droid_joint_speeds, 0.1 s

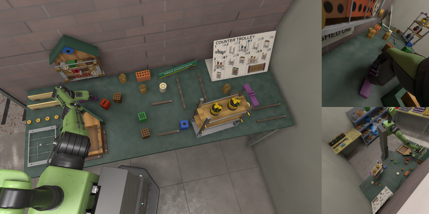R joints 27 36 27 -87 136, 316 -595 36, -2 -11 -99, -94 -34 6, 31, tips 15 24 124, 24 70 125, 7 70 125, -10 40 66. Torso joints 815. Base. Camera -276 -50 1381, 6 -38 -92, -99 -14 -1

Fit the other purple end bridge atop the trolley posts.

[0.12, -0.01, -0.26, 0.20, -0.01, 0.67, 0.000, 0.000, 0.000, 0.000, 0.000, 0.000, 0.000, 0.000, 0.000, 0.000, 0.000, 0.000, -0.001, 0.000, 0.000, 0.00]
